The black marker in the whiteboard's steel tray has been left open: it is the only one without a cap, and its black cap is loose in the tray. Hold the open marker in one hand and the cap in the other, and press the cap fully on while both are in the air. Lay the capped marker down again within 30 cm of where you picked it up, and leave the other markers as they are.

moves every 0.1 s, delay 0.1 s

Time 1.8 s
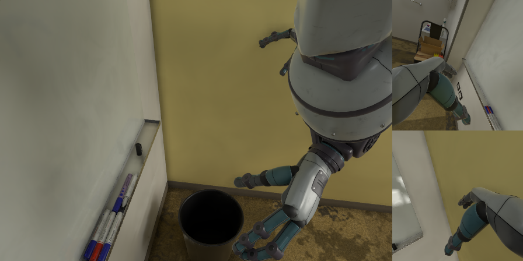C540 R570618491419558487460462583119t521486652i530630654m506630655e722641433 L522617327421561508508497600119t521513652i530370654m506370654e528495308

hold
R500504500 L500502500
R500510499e497510495 L501508500e500502512
R501518499499500499500e495520492 L501515499499500499500e499506520
R501525499e494529491 L501521499e499512522
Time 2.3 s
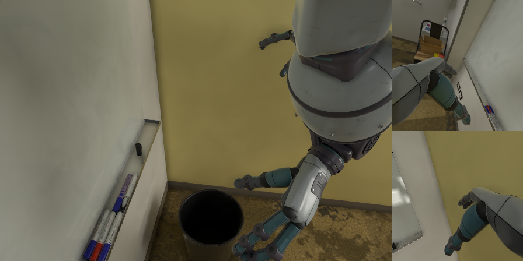C540 R570620491420558487459462583119t521486652i530630654m506630655e722642432 L523620327421561508508497600119t521513652i530370654m506370654e528495309

R500525501e494530493 L500524500e498517519
R500529499e495531492 L500528500e497523520
R499525499e495529494 L499526500e498521517
R500521500e495527496 L499522501e499519513
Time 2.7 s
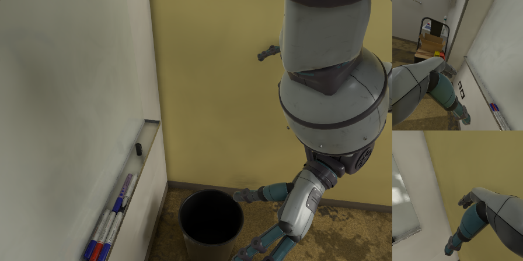C540 R571632490420559487459463583119t521486652i530630654m506630655e720654428 L523630327422562508508498600119t521513652i530370654m506370654e527503318

R500519501e495526497 L500520500e499518510
R500521500e496525497 L500521500e499519511
R499521500e497524497 L500522500e499520511
R500520500e497523497 L500521501e499519510
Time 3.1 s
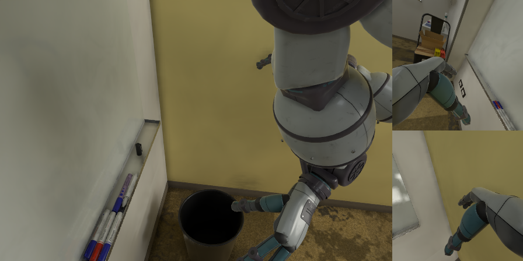C540 R571640491420558487459463583119t521486652i530630654m506630655e718665427 L523639327421561508508498600119t521513652i530370654m506370654e526510323

R500518500e497523498 L500520500e500517510
R500518500e497523498 L499520500e501515517
R500520501e497523497 L500521500e502516524
R500521501e497523497 L500523501e501518522
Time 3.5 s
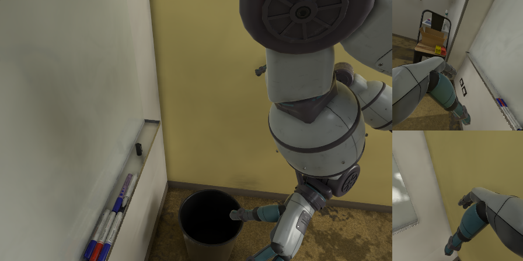C540 R571648490420558487459463583119t521486652i530630654m506630655e717674426 L522647327421561508508498600119t521513652i530370654m506370654e526517328

R500521501e497523497 L501525499499500499500e499522514
R499522500e498523497 L501527497498500499500e496526508
R499521500e497523496 L502526497498500499500e496526506
R499520500e497523496 L502525498498500499500e496525505
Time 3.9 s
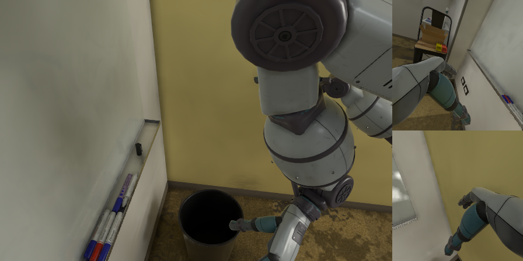C540 R570657491420558487459463583119t521486652i530630654m506630655e716683425 L523657326422562507508499600119t521513652i530370654m506370654e526526334

R500517500501500501500e496523497 L501521499e498521503
R500512500e495520498 L501516499499500499500e500515502
Re495512498 Le500507501
R500500501 L500502500
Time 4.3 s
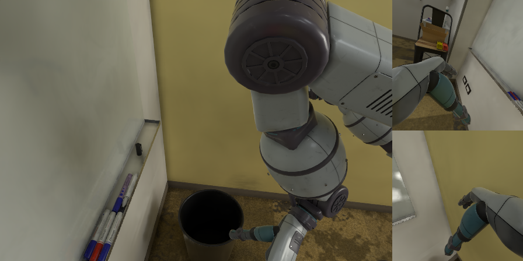C540 R570663491419558487459462583119t521486652i530630654m506630655e714692424 L523665326423563506508501600119t521513652i530370654m506370654e525535336

hold
hold
hold
L500501500
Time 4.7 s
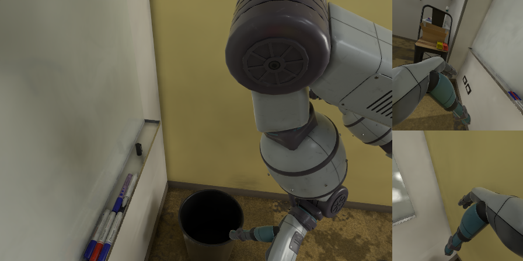C540 R570663491419558487459461583119t521486652i530630654m506630655e714693424 L523665326423563506508501600119t521513652i530370654m506370654e525535336

hold
hold
L499501501502499501500
L499502503504498501500
L498502504507497502500
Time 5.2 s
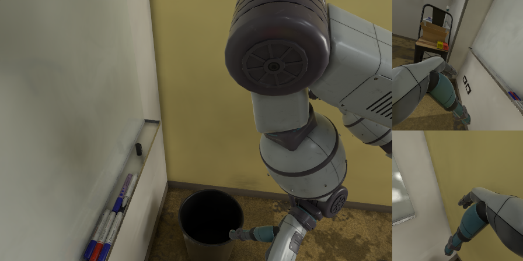C540 R570663491419558487460461583119t521486652i530630654m506630655e714693424 L523665326422563506507499600119t521513652i530370654m506370654e525535336

L498502505509496503500
L497502506511495504500
L496503508512494504500
L496503509515493505500
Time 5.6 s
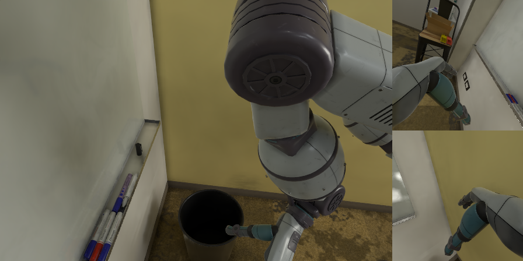C540 R570663491419558487460461583119t521486652i530630654m506630655e714693424 L522666329419558509501487599119t521513652i530370654m506370654e524536331

L496503509517492506500
L495503510519491506500
L493503512520490507500
L493502513522488507500
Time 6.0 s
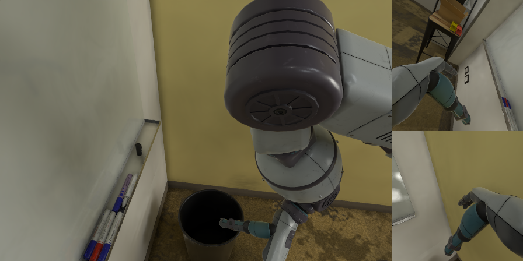C540 R570663491419558487459461583119t521486652i530630654m506630655e714693424 L520667333414549512492463593119t521513652i530370654m506370654e523538321

R500500500 L492502513524487508500
L492501514525486508500e500511466
L491501514526486508500e501513466
L491500515528484508500e502514462
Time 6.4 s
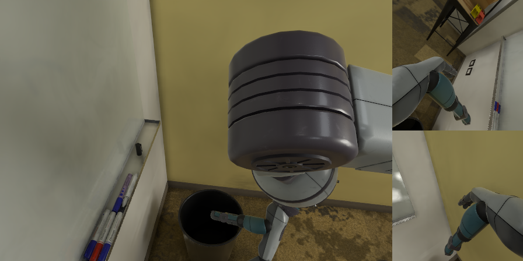C540 R570663491419558487459461583119t521486652i530630654m506630655e714693424 L517667338407536508481434573119t521514652i530370654m506370654e522543308

L489499516530483508500e504519459
L489499516530482508500e504521459
L488498516531481508500e505522460
L488497516532480508500e506525460
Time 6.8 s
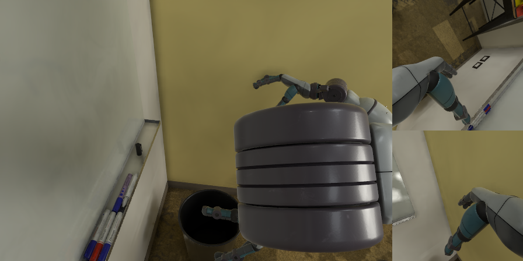C540 R570663491419558487459461583119t521486652i530630654m506630655e714693424 L512666344403524496476409534119t521514652i530370654m506370654e523550293

L487495516533479508500e508528459
L486495515534478507500e510530461
L485495515534478506500
L485494515535478506500
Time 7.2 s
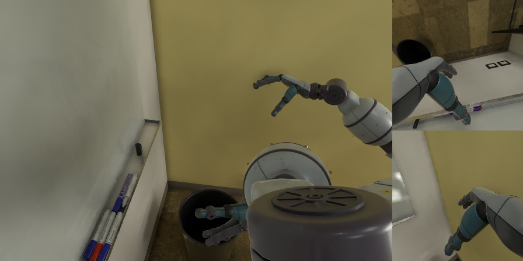C540 R570663491419558487459462583119t521486652i530630654m506630655e714693424 L507664350405521475483403483119t521514652i530370654m506370654e526561277

L485493515535477506500
L484492514535477505500
L483491514535477504500
L482491513535477504500e518545471
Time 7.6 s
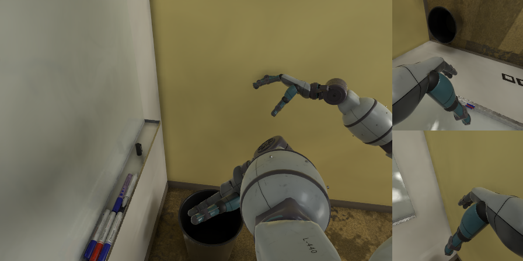C540 R570663491419558487459462583119t521486652i530630654m506630655e714693424 L501662355415531457503422437119t521514652i530370654m506370654e531575264

L482490512534478504500e518545476
L482489511534478503500e519546478
L482488510534478503500
L481489507533479503500
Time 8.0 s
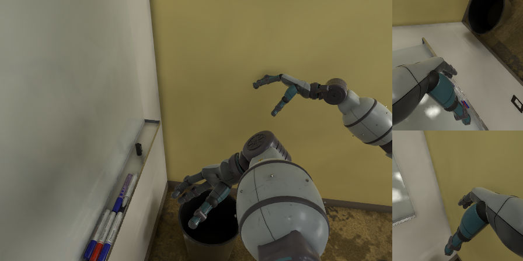C540 R570663491419558487459461583119t521486652i530630654m506630655e714693424 L494658359430551451531459414119t521514652i530370654m506370654e538591255

L482488506532480502500e521545487
L482489504531480502500e520542489
L482488503530481502500e518537494
L482489502529482501500e519540496
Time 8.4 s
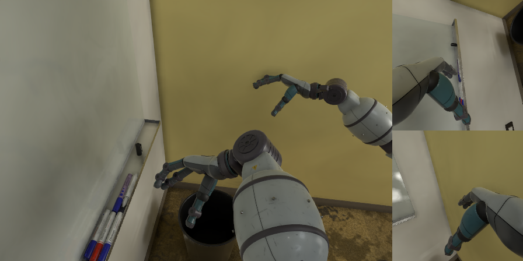C540 R570663491419558487459461583119t521486652i530630654m506630655e714693424 L488654362442571459557498418119t521514652i530370654m506370654e545608250

L483489501527483501500e518538498
L484490499526484501500e518536500
L485491498524485501500e517533501
L486491497523486501500e516530502
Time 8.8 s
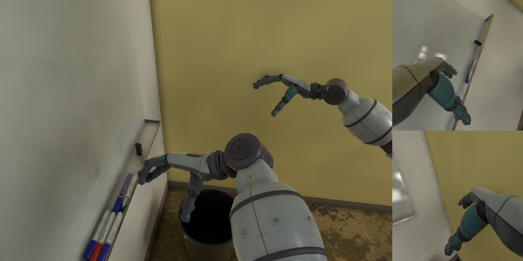C540 R570663491419558487459462583119t521486652i530630654m506630655e714693424 L481650363451583476575526439119t521514652i530370654m506370654e552623249

L487493497521487501500e515528504
L488493496519488501500e514525504
L489494496517489501500e512523505
L491496496515490501500e511520504
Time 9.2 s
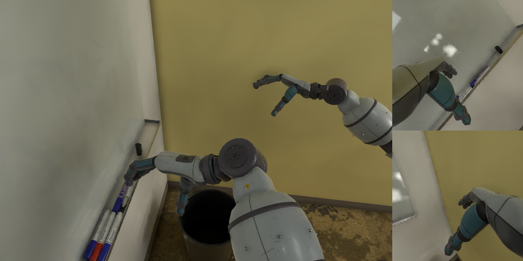C540 R570662491419558487459461583119t521486652i530630654m506630655e714693424 L476647363454588492584541463119t521514652i530370654m506370654e558635250

L492496496514491500500e510518504
L493496496512493500500e509515504
L494498497509495500500e507512503
L496498497507496501500e505508503
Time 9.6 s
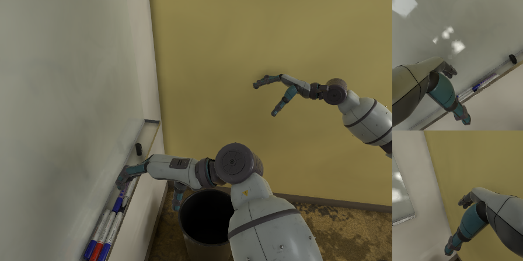C540 R570663491419558487459461583119t521486652i530630654m506630655e714693424 L473646362454589503587545481119t521514652i530370654m506370654e562642252

L497498498505496501500e504507502
hold
L499500500
L499500500500500500500
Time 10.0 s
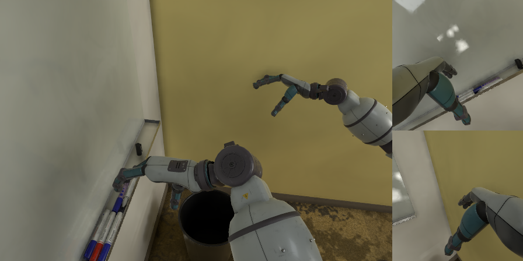C540 R570663491419558487460461583119t521486652i530630654m506630655e714693424 L472645361453588507587547487119t521514652i530370654m506370654e564645253

hold
hold
L496502501t500499500i500501500m500501500
L491504502t500496501i500504501m500505500
L488506503t500492501i500508501m500508500
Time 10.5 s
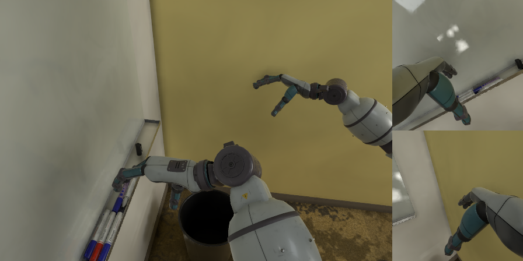C540 R570663491419558488460461583119t521486652i530630654m506630655e714693424 L471645361453588507587547487119t521513652i530371654m506370654e564645253

L488506504t500490501i500510501m500510500
L488506504t500489500i500510500m500511500
L488505503t500489500i500510500m500511500
L488506503t500489500i500510500m500511500
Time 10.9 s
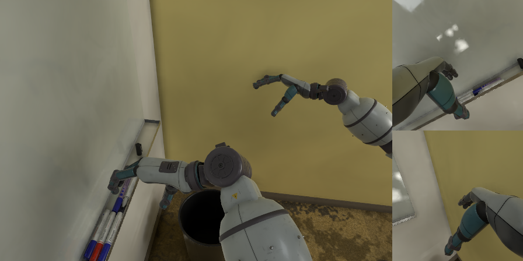C540 R570663491419558488460461583119t521486652i530630654m506630655e714693424 L466648363454588506587547487100t522502653i530382655m506381654e562645255

L488506504t500489500i500511500m500511500
L488505504t500489500i500511500m500511500
L488505503t500489500i500510500m500511500
L489506503t500490500i500510500m500511500
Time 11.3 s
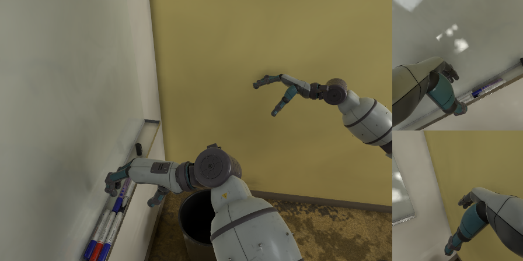C540 R570663491419558488460461583119t521486652i530630654m506630655e714693424 L461650364454588506587547487073t522489653i530396655m506395654e560645257

L488505503t500491500i500511500m500511500e495497503
L488505504t500491500i500511500m500512500
L489505503t500491500i500506500m500505500
L493504502t500497500i500505500m500505500
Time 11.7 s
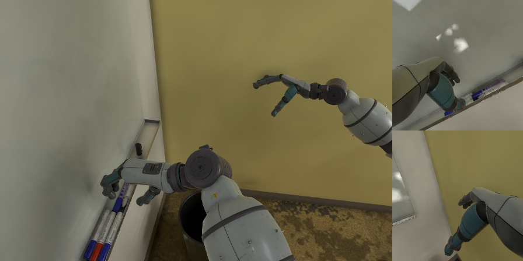C540 R570663491419558488460461583119t521486652i530630654m506630655e714693424 L457652366454588506587547487048t522477653i530409655m506409655e557644259

Lt500497500
Lt500501500m500501500
Lt500496499i500504499m500502499
Lt500499500i500500499m500501500
L500503501502500500500i500501500
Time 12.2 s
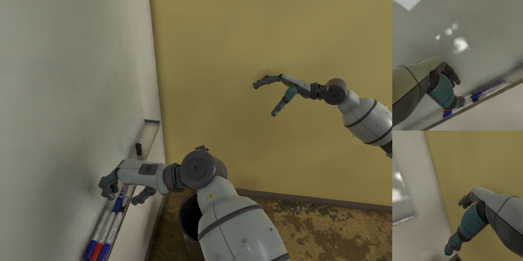C540 R570663491419558487460461583119t521486652i530630654m506630655e714693423 L455653366453588507587547487038t522473653i530414655m506413654e557644259

L501508502506500500500t500497500i500501500m500501500
L503515504511500499500t500493499i500504500m500502500
L503521506516500499500t500499500i500499500m500499500
L503525507519500499500
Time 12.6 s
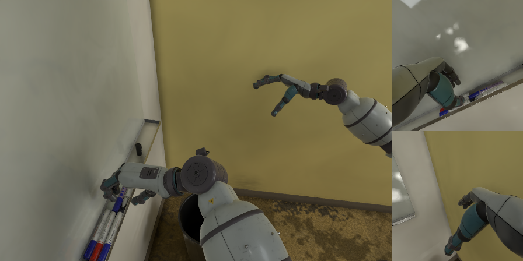C540 R570663491419558487459462583119t521486652i530630654m506630655e714693424 L455656367454588513588547491033t522469653i530416654m506415654e560648260

L504528507520500500500e534537508
L503527507517499500500e530532509
L502524507512499500500
L500519508506500500500
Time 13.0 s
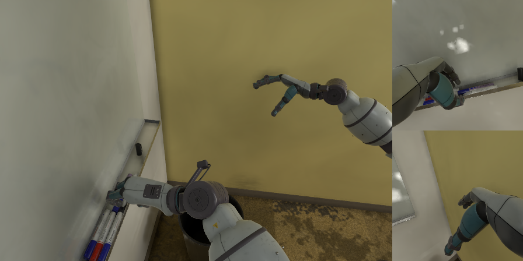C540 R570663491419558487459462583119t521486652i530630654m506630655e714693424 L457666371455582535588547503036t522470653i530414654m506413654e572662263

L499517508
L499514507
L500511506
L501507508
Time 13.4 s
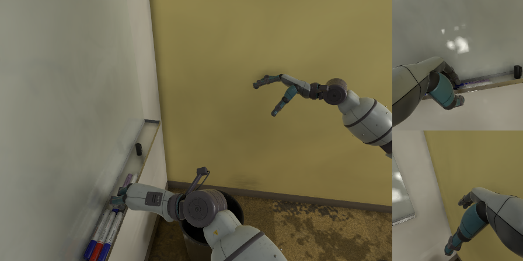C540 R570663491419558488459461583119t521486652i530630654m506630655e714693424 L457673374455581539589546506036t522470653i530414654m506413654e576667267

L501504512
L502502517
L503501519
L503500519m500501500
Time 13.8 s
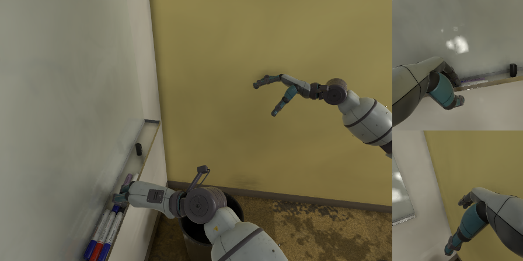C540 R570663491419558488460461583119t521486652i530630654m506630655e714693424 L457675379455581539588546506036t522470653i530414655m506413654e576669271

L503500519
L503500519e495504514
L503500519e495504514
L502499518e496503513
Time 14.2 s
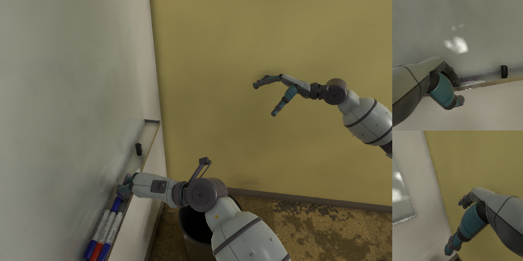C540 R570663491419558488460461583119t521486652i530630654m506630655e714693423 L458675386455581539588546506036t522470653i530414655m506413655e574672277

L502497515e496503512
L502493510e496501508
L501490504e495499503
L500489506498499503500e495499505
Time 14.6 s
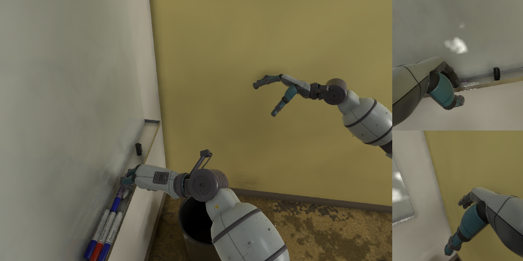C540 R570663491419558487459462583119t521486652i530630654m506630655e714693423 L459674392455581539588546506036t522470653i530414655m506414655e572673282

L501494514493499508500e496503514
L502500523488498512500e498508524
L502504527486498514500e499510529
L502506528486497514500e500510530
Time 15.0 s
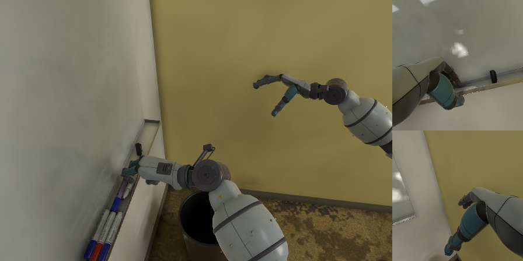C540 R570663491419558488460461583119t521486652i530630654m506630655e714693424 L459671397447579531584555503036t522470653i530414655m506414655e571674287

L502506527486497514500
L500506527488498513500
L496507524490499510500
L492508519494499507500
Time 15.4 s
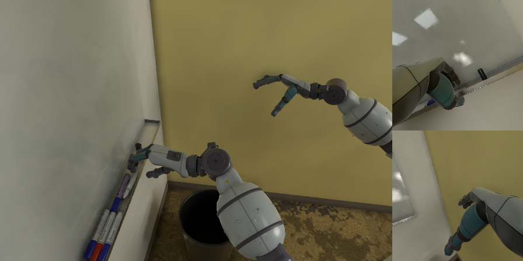C540 R570663491419558488460461583119t521486652i530630654m506630655e714693423 L459673407432572515572569494036t522470653i530414655m506414655e571677299

L489506513
L489507508
L491508505
L494508503t500499500
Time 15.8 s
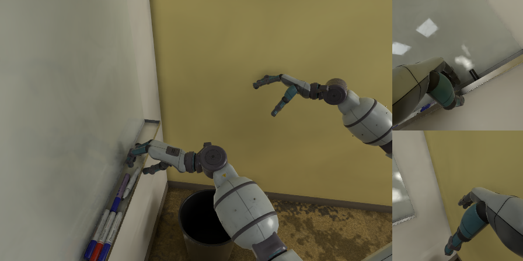C540 R570663491419558488460461583119t521486652i530630654m506630655e714693424 L455676413427568510567573491037t521471653i530414655m506414655e570678306

L497506501
L498504500
hold
hold
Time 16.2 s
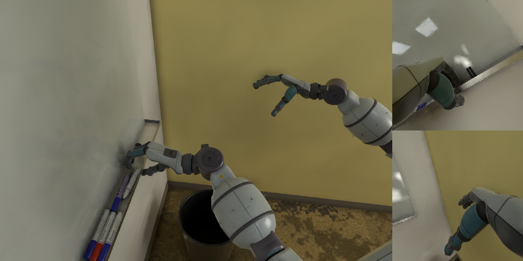C540 R570663491419558487460461583119t521486652i530630654m506630655e714693424 L454678414427568511567573490036t522470653i530414655m506414655e570679307

hold
L506497498500500499500
L511493495e500498490
L514487491500500496500
L512484486502501494500
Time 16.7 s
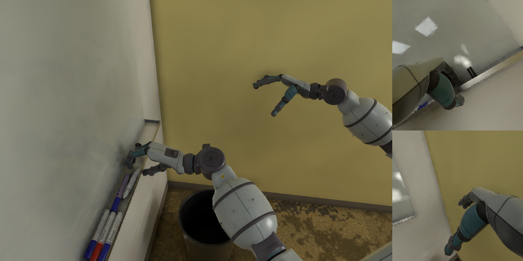C540 R570663491419558487459462583119t521486652i530630654m506630655e714693424 L456677413428569511568573491036t522470653i530414654m506414655e570679306

L506487476507501491500
L500491467512502490500
L495494462515502490500
L494494461515502490500e505491461
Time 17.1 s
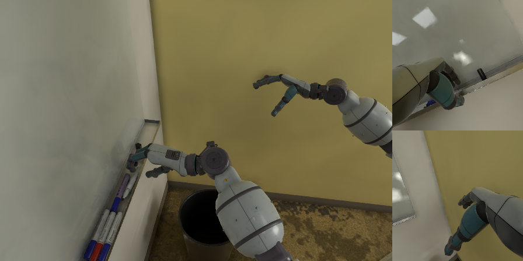C540 R570663491419558487459462583119t521486652i530630654m506630655e714693424 L459672405436575518575566495036t522470653i530414655m506414655e571677296

L494495461515502490500e505489461
L494494461515502490500e506488461
L494496461516502490500e508489463
L494497464515502491500e508489466
